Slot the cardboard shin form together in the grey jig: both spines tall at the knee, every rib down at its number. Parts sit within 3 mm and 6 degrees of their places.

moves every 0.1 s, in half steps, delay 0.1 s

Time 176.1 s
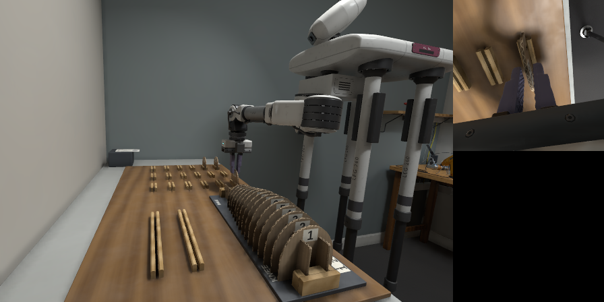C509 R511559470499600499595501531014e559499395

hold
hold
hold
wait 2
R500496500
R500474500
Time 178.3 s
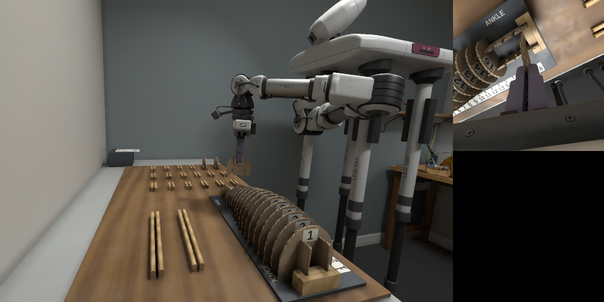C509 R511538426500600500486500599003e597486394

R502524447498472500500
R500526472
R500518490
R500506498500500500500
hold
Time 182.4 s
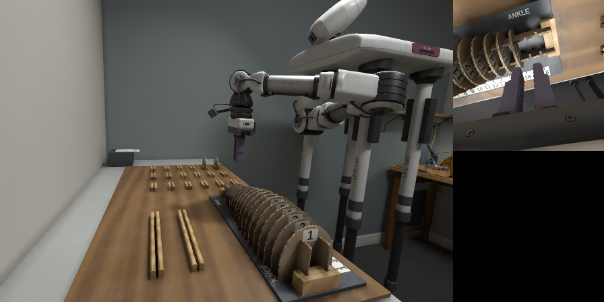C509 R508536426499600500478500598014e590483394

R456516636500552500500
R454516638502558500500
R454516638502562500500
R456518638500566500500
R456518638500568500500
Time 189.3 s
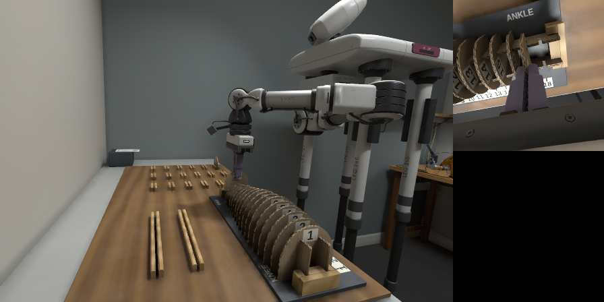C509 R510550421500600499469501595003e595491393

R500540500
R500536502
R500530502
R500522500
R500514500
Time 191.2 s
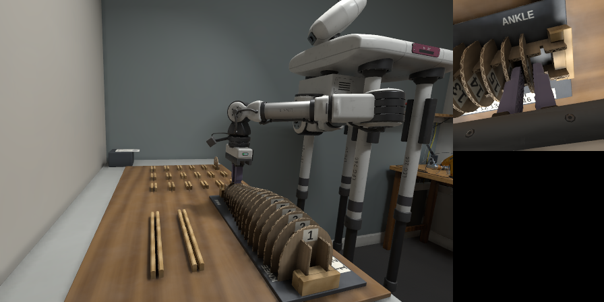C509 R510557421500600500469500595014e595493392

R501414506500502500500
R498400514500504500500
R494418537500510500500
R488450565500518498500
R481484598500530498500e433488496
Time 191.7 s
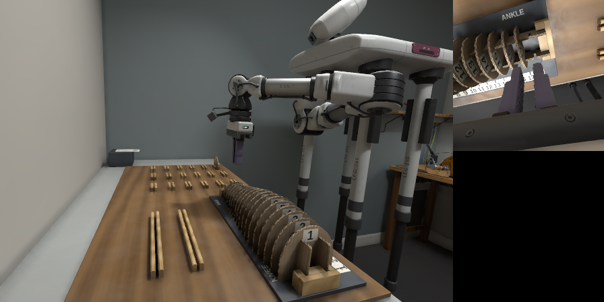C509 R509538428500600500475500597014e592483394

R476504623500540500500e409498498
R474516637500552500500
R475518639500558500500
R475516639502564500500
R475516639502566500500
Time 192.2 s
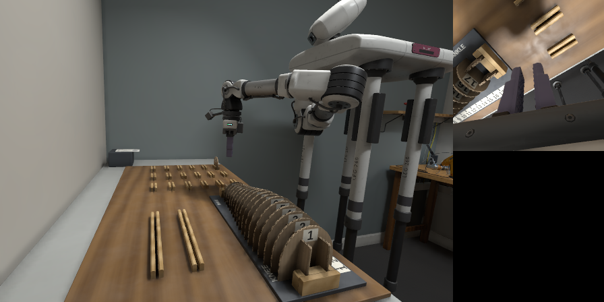C509 R503540461500600499519501598014e564482396

R475514639502568500500
R473514640502568500500
R475516639502568500500
R475516639502568502500
R475516639502564502500e375516598
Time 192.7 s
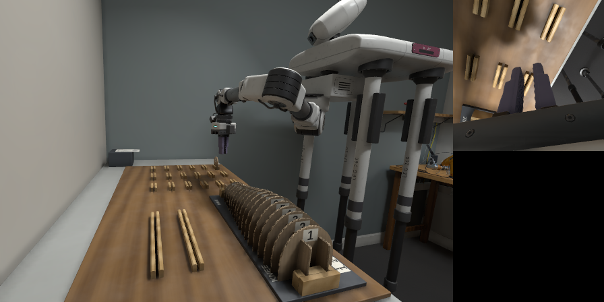C509 R496544496500600499571500571014e529483413

R473516640500558502500e383520607
R474516635500552500500e396518615
R475516629502544500500
R479516613502532500500
R483520590502520502500
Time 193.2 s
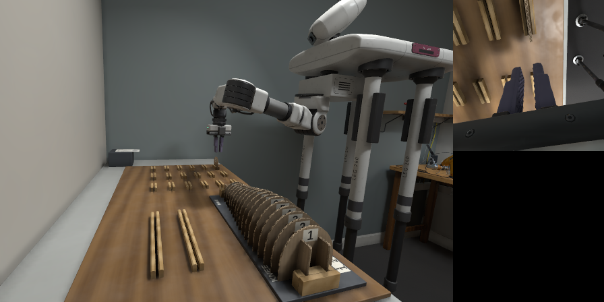C509 R490548529501600500594500535014e505487440

R489522558500510502500
R493524531
R496516511
hold
hold
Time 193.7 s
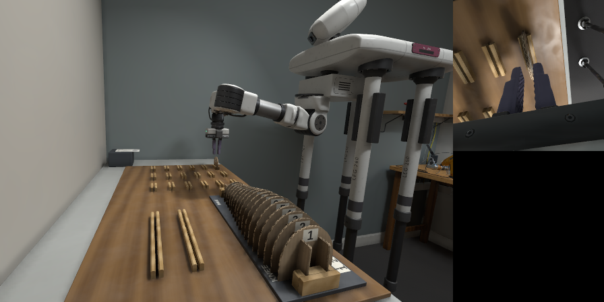C509 R488552537500600500595500531014e501489448

hold
hold
R500516500
R500530500
R500538502
R500532500
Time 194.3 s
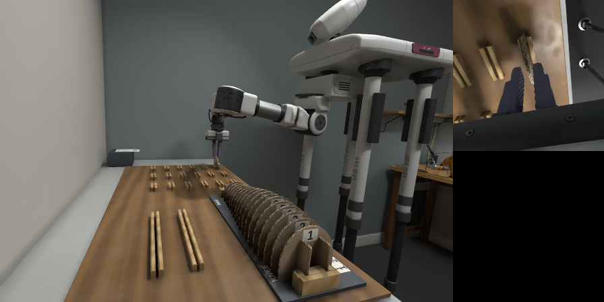C509 R488557537500600500595500531014e501491448

R502524500
R500516500500500502486
hold
R500502500
hold
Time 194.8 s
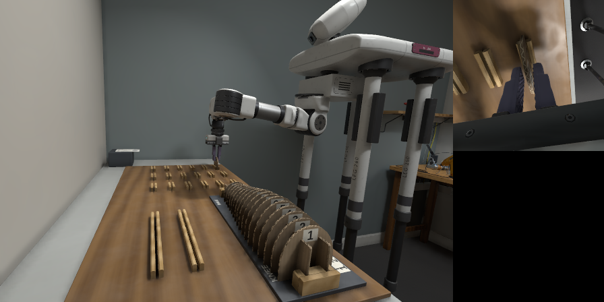C509 R488561537499600500595501531007e500493448

hold
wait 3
R500496500
R500474500
R500448498
R503428481500496500500
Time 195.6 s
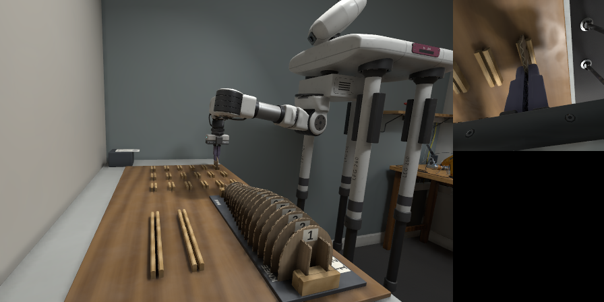C509 R488557537499600500595501531003e501490448

R506426459500490498500
R513446423500476498500
R520474392500464498500
R523492371500452500500
R526496363500444500500e595498380
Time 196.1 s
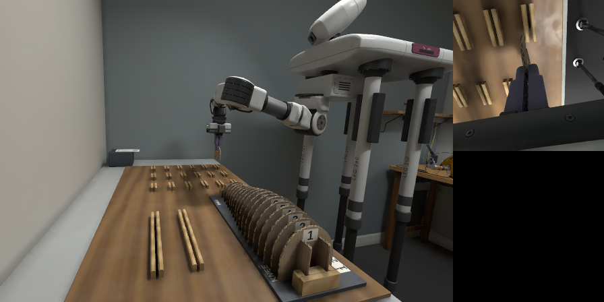C509 R491545520499600500588500548003e513484429

R525494361500438500500
R525494361500434498500
R525494361500430498500
R526494363500428498500
R526496363498428498500
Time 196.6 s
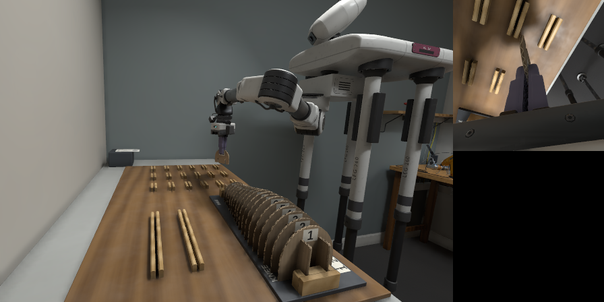C509 R498543485499600501549500587003e544483403

R523496361498428498500
R523494361500432500500
R523494361500436500500e633508472
R524496365500444500500
R523500371498452498500
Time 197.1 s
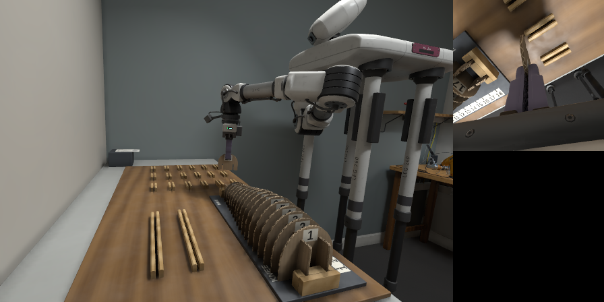C509 R504542451499600501492499600003e578483394

R519504388498466498500
R516508408498476500500
R511514440
R507516465500496500500
R502512484
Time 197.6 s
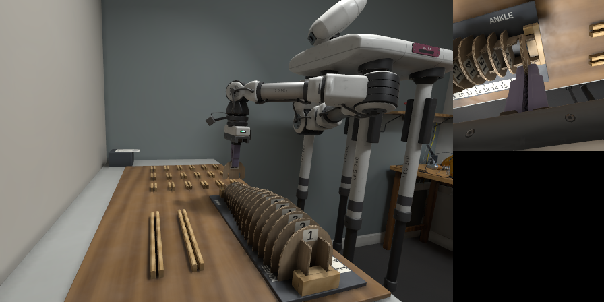C509 R508544428499600500469500595003e592486393

hold
hold
hold
R498508502
R498518502
R498524502
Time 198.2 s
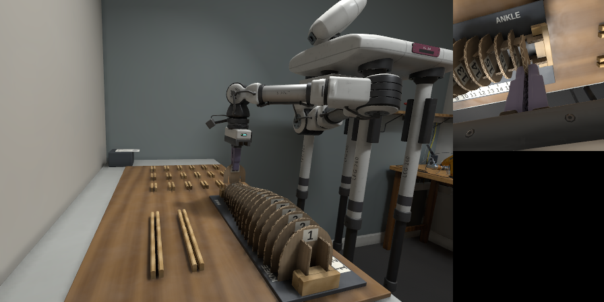C509 R508546427500600500469500595003e592487393

R500526500
R500530500
R500536500
R500540500
R500542502
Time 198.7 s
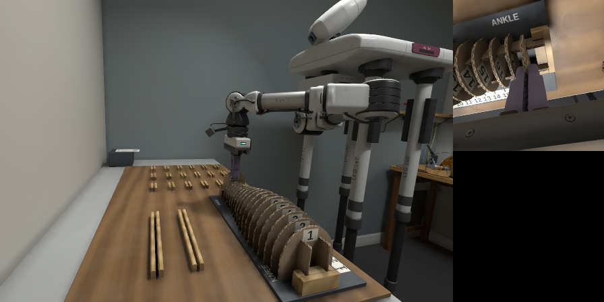C509 R508553427500600500469500595003e592490393

R502538502
R502530502
R502516500
hold
hold
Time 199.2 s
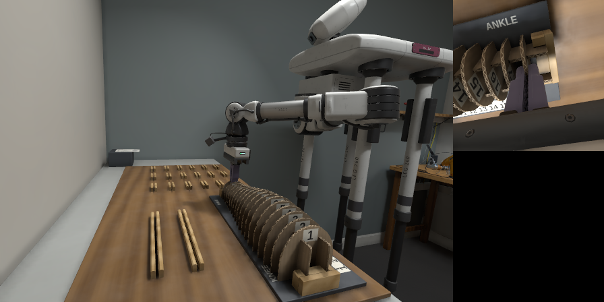C509 R508559427499600500469500595003e591492392

R502504502
R502500502500500500511
hold
hold
hold
hold
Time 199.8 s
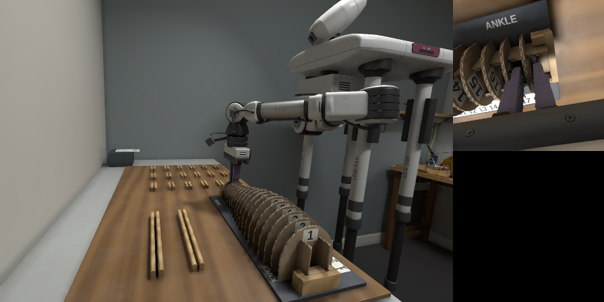C509 R508559427499600500469500595014e592492392

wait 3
R500496500
R500472498
R500440498
R499400494e505458509
R498378484e506452511
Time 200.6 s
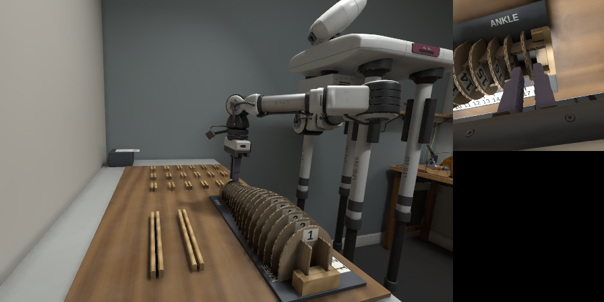C509 R508548426499600500469500595014e593487393

R493374455e510454513
R490388423500500498540
R488408393500500498540
R488426378500500500540
R489444386500500500540
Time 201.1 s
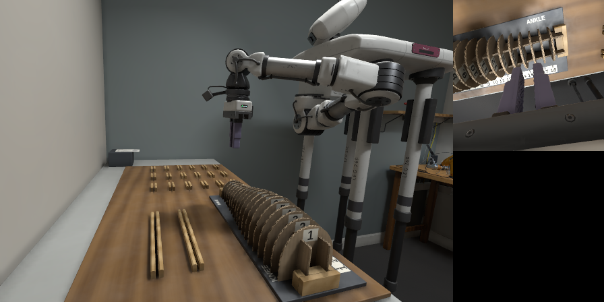C509 R506522407500600500469500595026e594479396

R491456404498500500534
R492470432
R495480454
R498492476
hold
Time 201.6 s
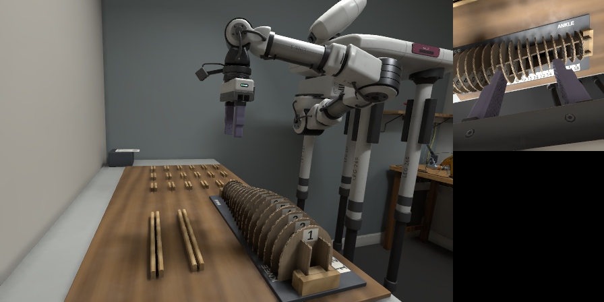C509 R504514391499600500469500595060e592477396

hold
hold
hold
hold
hold
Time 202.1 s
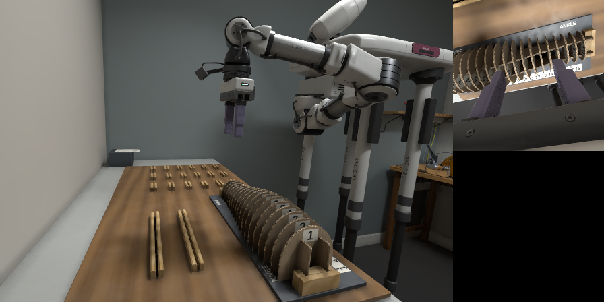C509 R504514391499600500469500595060e592477396

hold
hold
hold
hold
hold
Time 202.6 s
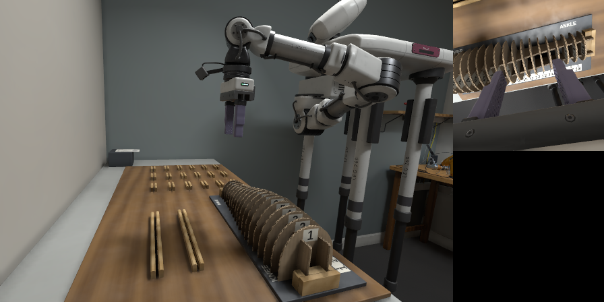C509 R504514391499600499469500595060e592477396

done
